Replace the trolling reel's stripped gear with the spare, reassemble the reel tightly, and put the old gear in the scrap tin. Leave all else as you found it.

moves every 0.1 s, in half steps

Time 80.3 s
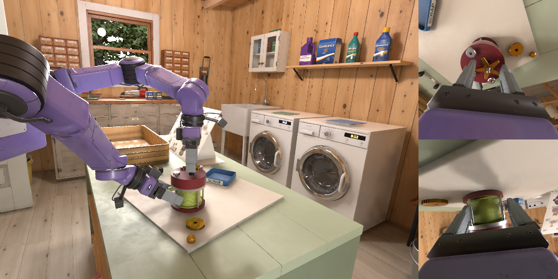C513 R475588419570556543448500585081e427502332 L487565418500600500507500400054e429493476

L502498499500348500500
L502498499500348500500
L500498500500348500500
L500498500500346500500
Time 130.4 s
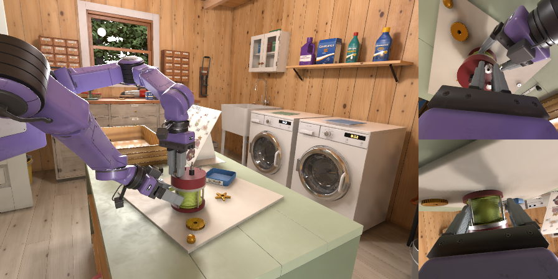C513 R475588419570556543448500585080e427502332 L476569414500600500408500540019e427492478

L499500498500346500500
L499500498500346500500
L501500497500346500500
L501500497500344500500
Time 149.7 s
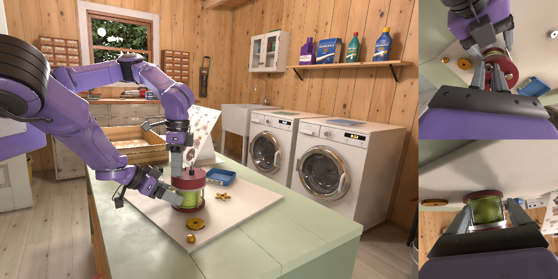C513 R475588419571556543448500585080e427502332 L476568414500600500504500600019e427490477

L499500498500492500500
L499500498500452500500
L499500498500406500500
L499498498500370500500
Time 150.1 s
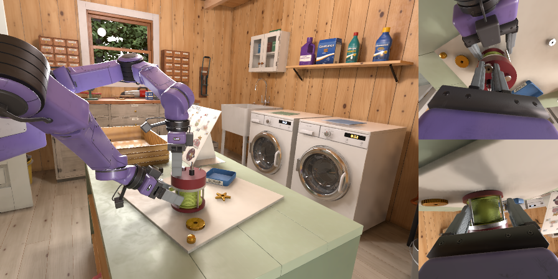C513 R475588419571556543448500585080e427502332 L476568414500600500484500599019e427490478

L499498498500354500500
L499498498500348500500
L499498498500346500500
L499498498500346500500
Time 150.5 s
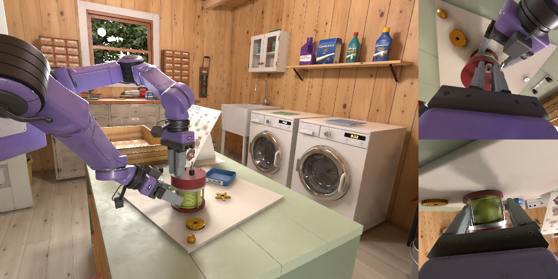C513 R475588419571556543448500585080e427502332 L476568414499600500424499565019e427491478

L499498498500346500500
L499498498500346500500e501516506
L499498498500346500500
L501498497502346499500
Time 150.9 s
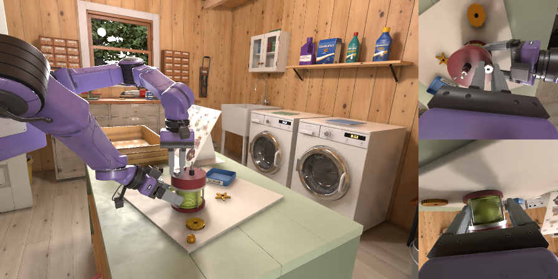C513 R475588419571556543448500585080e427502332 L476568414499600500403499476018e427494479

L501498497502346499500
L501498497502346499500
L501498497499346498500
L500498500499346498500
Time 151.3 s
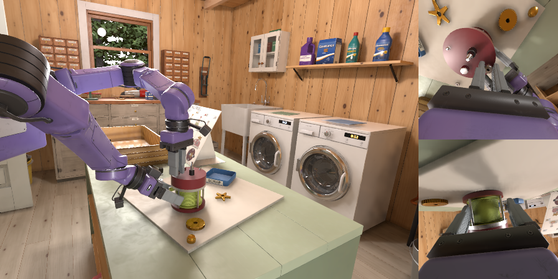C513 R475588419571556543448500585080e427502332 L477568414499600500454500411018e427495479

L499498498500348500500
L499498498500348500500
L499498498500348500500e502520504
L499498498500348500500
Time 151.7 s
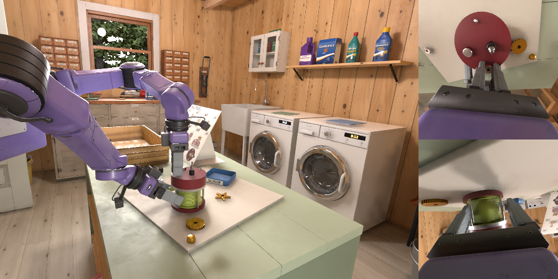C513 R475588419571556543448500585080e427502332 L477568414500600500536500407018e427497480

L499498498500348500500
L499498498500348500500
L499498498500348500500
L499498498500346500500
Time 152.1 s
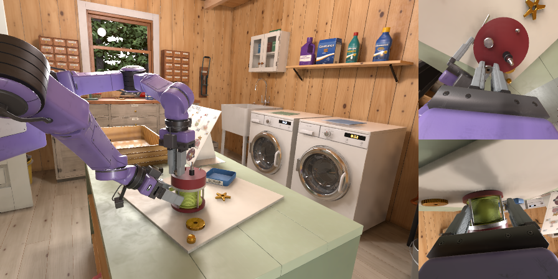C513 R475588419571556543448500585080e427502332 L476568414500600500594500465018e427500481

L499498498500346500500
L499498498500348500500
L501498497500356500500
L501498497500394500500
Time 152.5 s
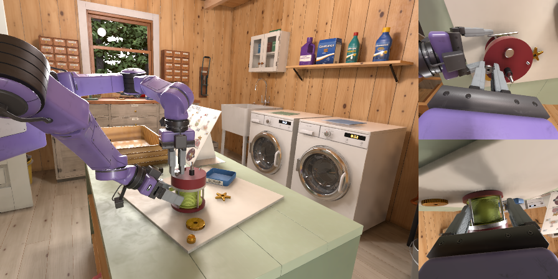C513 R475588419571556543448500585080e427502332 L476568414500600500593500537018e427503481

L501498497500440500513
hold
hold
hold
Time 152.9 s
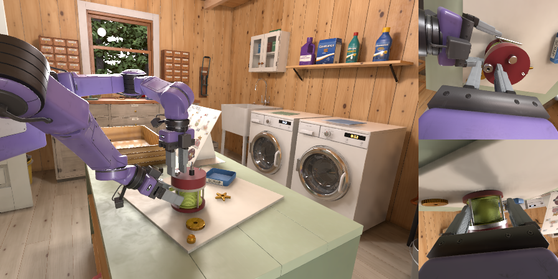C513 R475588419571556543448500585080e427502333 L477568414500600500574500568031e427503481

hold
hold
L500500500500548500500
L500502500500594500500
L500502500500634500500
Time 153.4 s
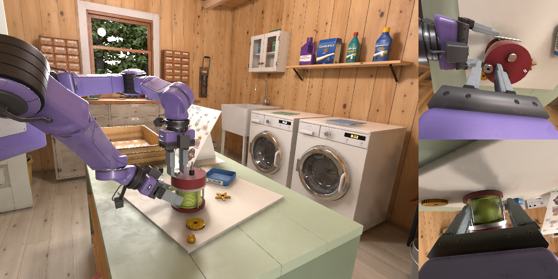C513 R475588419571556543448500585080e427502333 L476568414500600500585500552031e427503481

L500500500500648500500
L498500501500652500500e499488498
L500498500500654500500
L500500500500654500500
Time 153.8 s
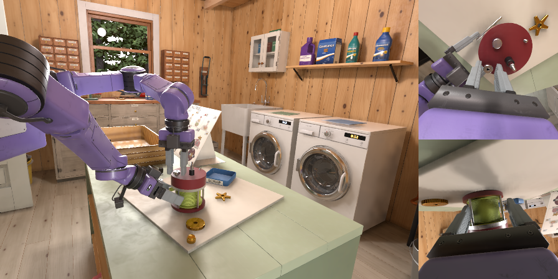C513 R475588419571556543448500585080e427502332 L476568414500600500596500473031e427500481

L500500500500656500500
L500500500500656500500
L500500500500654500500
L500498500500654500500
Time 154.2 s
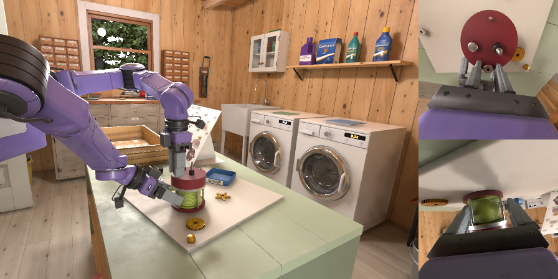C513 R475588419571556543448500585080e427502332 L476568414500600500542500409031e427498480

L500500500500654500500
L500500500500654500500
L500500500500654500500
L500498500500654500500
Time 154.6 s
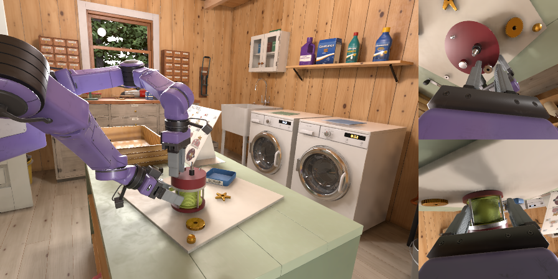C513 R475588419571556543448500585080e427502332 L476568414500600500469500405031e427495479

L500498500500654500500e499492498
L500500500500654500500
L500500500500654500500
L500500500500656500500
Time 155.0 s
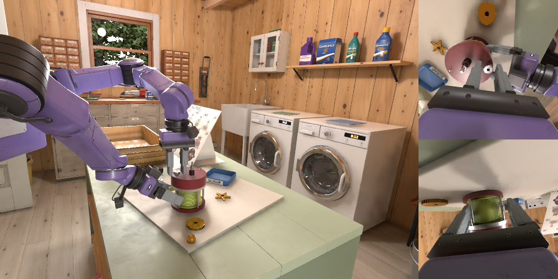C513 R475588419571556543448500585080e427502332 L476568414500600500404500471031e427494479

L500500500500656500500
L500500500501654502500
L500500500500646500500
L500500500501606502500
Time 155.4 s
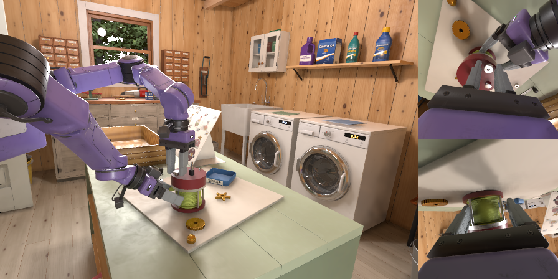C513 R475588419571556543448500585080e427502332 L476568414500600500415500553031e427491478

L499500498500562500469
L499498498500524500500
hold
hold
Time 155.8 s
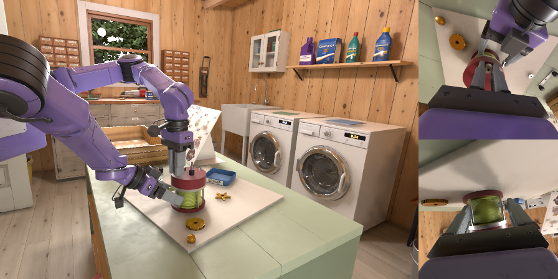C513 R475588419571556543448500585080e427502332 L476568414500600500432500573018e427491478

L500500500500492500500
L500500500500452500500
L500500500500404500500
L500500500500366500500
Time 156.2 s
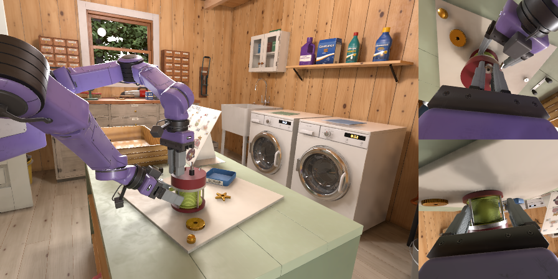C513 R475588419571556543448500585080e427502332 L476568414500600500419500558018e427491478

L500500500500348500500e501516506
L500500500500344500500
L500500500500342500500
L500500500500342500500
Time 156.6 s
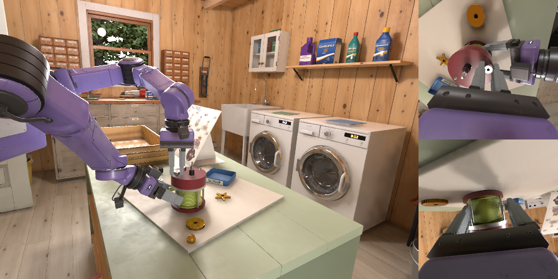C513 R475588419571556543448500585080e427502332 L476568414500600500403500478018e427493479

L500500500500340500500
L500500500500342500500
L500500500500342500500
L500500500500342500500
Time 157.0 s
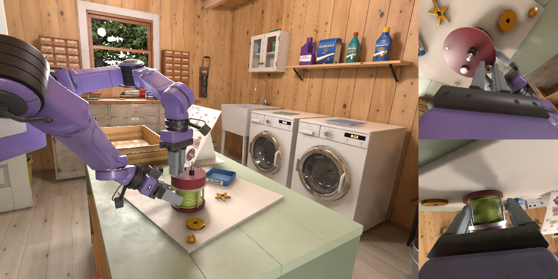C513 R475588419571556543448500585080e427502332 L476568414500600500455500411018e427495480

L500500500500340500500e502518504
L499498498500340500500
L499498498500342500500
L499498498500342500500
